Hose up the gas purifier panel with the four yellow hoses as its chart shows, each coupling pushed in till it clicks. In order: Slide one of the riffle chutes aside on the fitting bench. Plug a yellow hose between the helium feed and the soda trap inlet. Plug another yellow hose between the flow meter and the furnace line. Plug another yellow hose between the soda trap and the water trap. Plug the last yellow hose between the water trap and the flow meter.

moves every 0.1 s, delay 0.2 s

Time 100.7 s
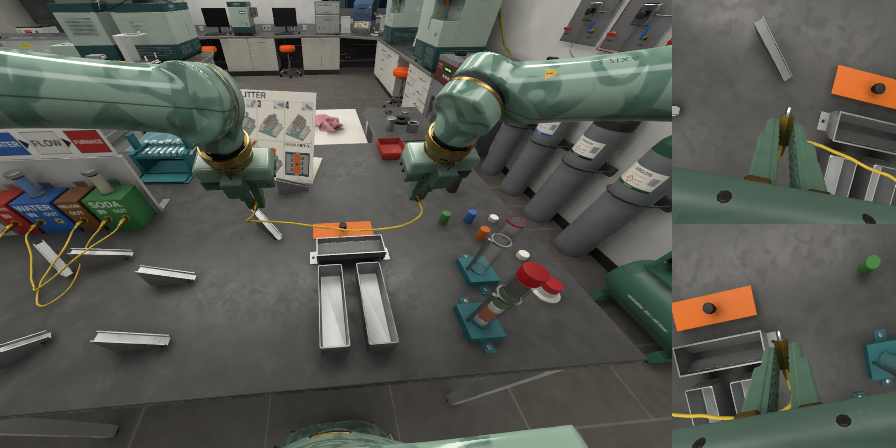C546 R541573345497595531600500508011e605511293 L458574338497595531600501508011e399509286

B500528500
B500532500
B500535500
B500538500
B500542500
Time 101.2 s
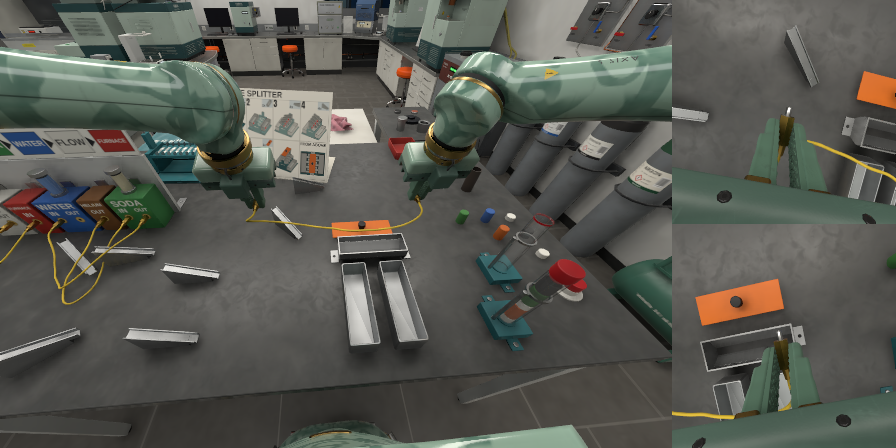C546 R541573345498595531600500508011e606511293 L458574338497595531600501508011e400509286

B500546500
B500549500
B500551500
B500553500
B501556500
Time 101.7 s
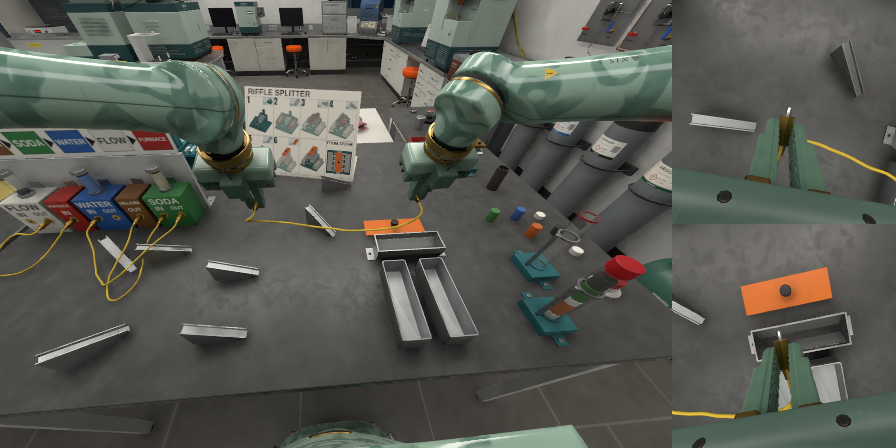C546 R541573345498595531600500508011e607511293 L458574338497595531600501507011e401509286

B501558500
B500560500
B500561500
B500563500
B500564500
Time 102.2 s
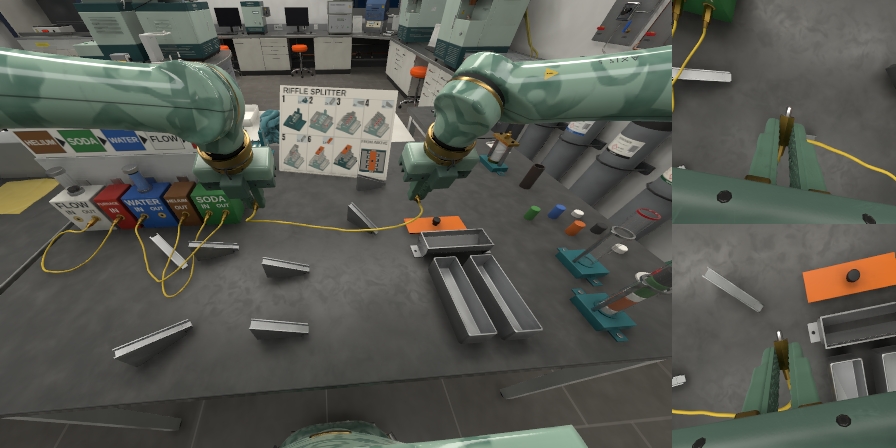C546 R541573345498595531600500508011e608511293 L458574338497595531600501507011e402509286

B500564500
B500564501
B500564501
B500564500
B500564500
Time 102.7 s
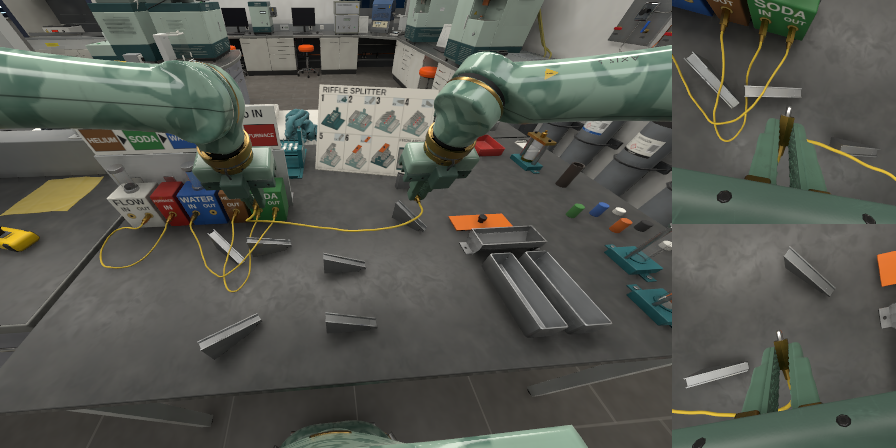C546 R541573345498595531600500508011e608511293 L458574338497595531600501507011e402509286

B500563500
B500561500
B500560500
B500559500
B500556500
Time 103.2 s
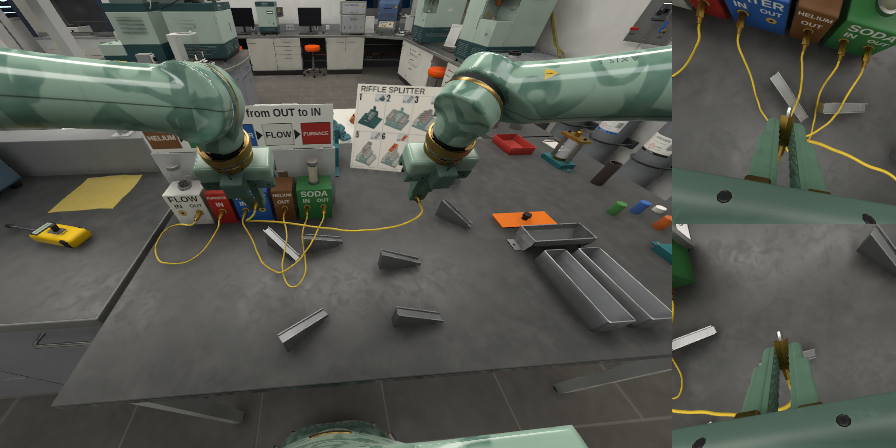C546 R541573345498595531600500508011e608511293 L458574338497595531600500507011e402509286

B500554500
B501552500
B501549500
B500546500
B500542500
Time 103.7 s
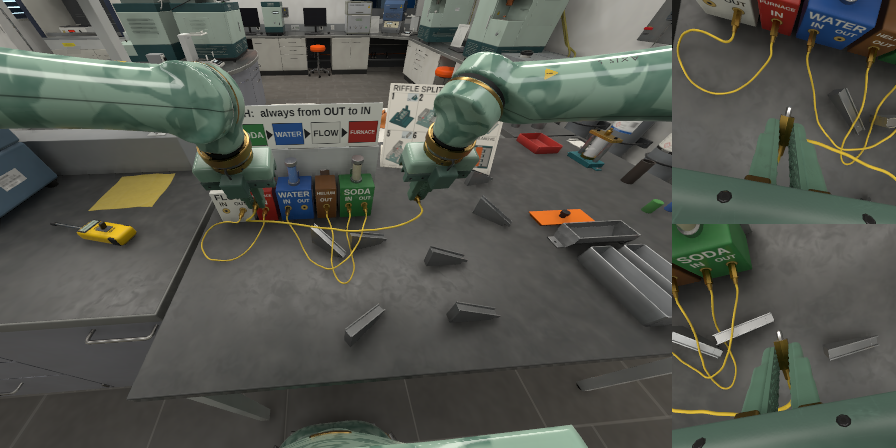C546 R541573345498595531600500508011e607511293 L458574338497595531600500507011e401509286

B500539500
B500536500
B500532500
B500528500
B500524500
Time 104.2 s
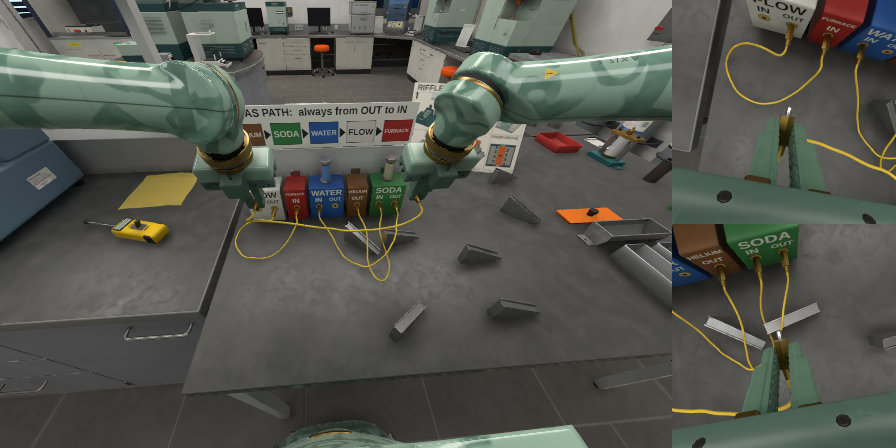C546 R541573345498595531600500508011e606511293 L458574338497595531600500507011e400509286

B500520500
B500515500
B500511500
B500507500
hold
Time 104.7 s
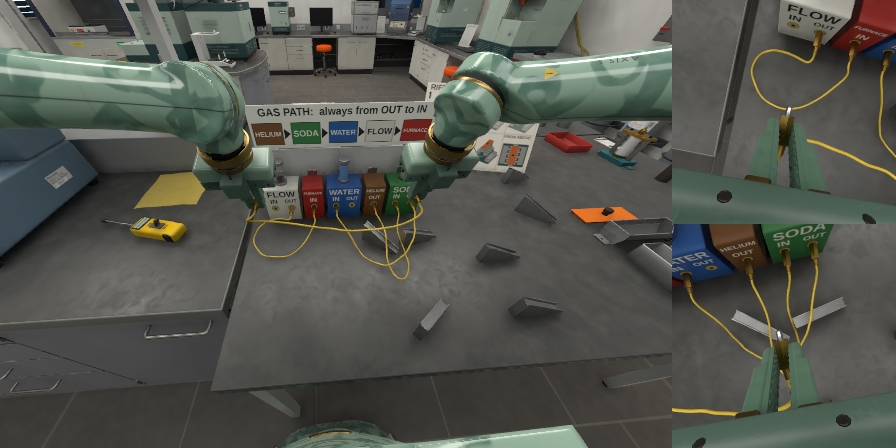C546 R541573345498595531600500508011e605511293 L458574338497595531600500507011e399509286

hold
hold
R496501502 L500501503
R489503506 L498504507
R480506512 L497507513
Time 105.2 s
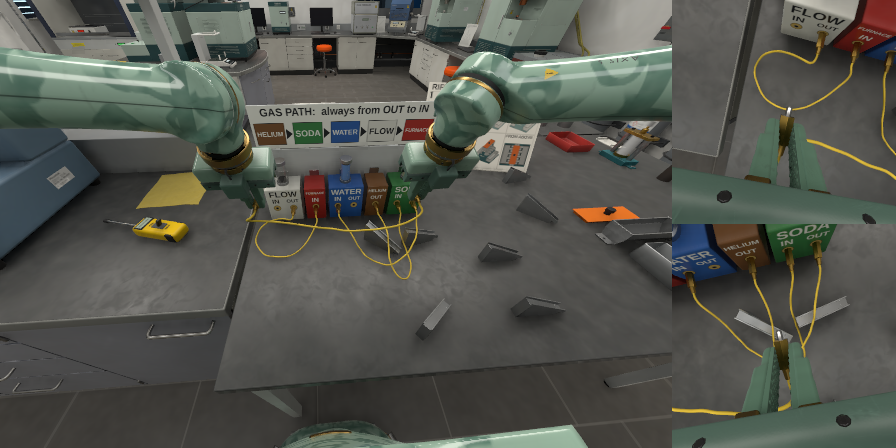C546 R541573345498595531600500508011e604511293 L458574338497595531600501507011e398509286

R473509516 L497510519
R466512521500501500500 L497513525500501499500
R462514524 L497516528
R463518523 L497520528
R469522521 L499523526
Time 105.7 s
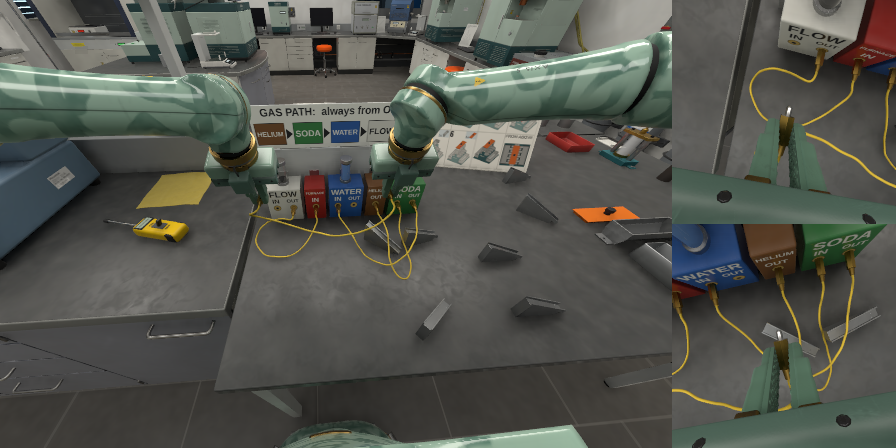C546 R527578354498595530600500507011e592512301 L457579348498595530600500507011e400514290

R478526519500500501500 L501527522
R485530516 L502531518
R491533513 L503533514
R495533510 L503532510
R498528506 L502527506
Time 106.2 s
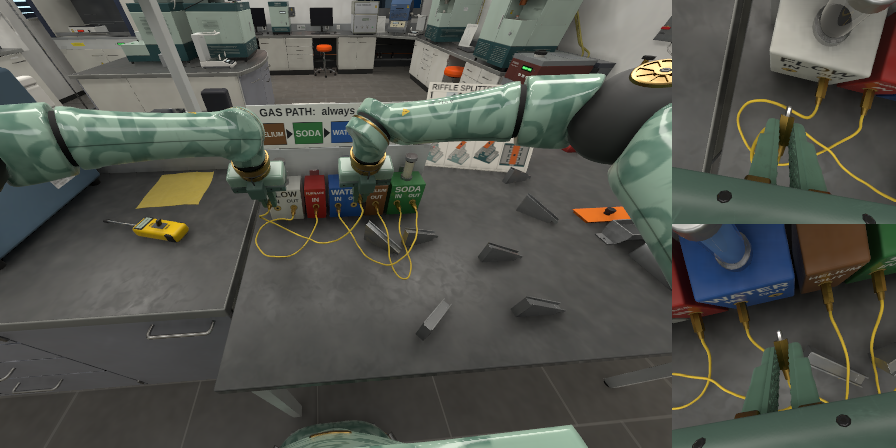C546 R513593364498595530600500506011e575521310 L456595361498595530600500507011e406526296

R500521504 L501521503
R500514502 L500514502
R500509500 L500508501
L501503500
L500501499
